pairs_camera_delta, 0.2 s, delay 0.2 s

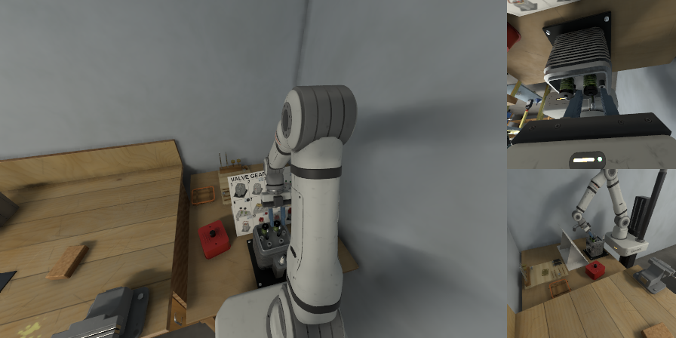R 94 209 663, 8 99 10, 99 -9 12, 34. Base. Camera 784, 0 -77 -64

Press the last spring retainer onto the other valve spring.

position x=-1 y=-10 z=-10
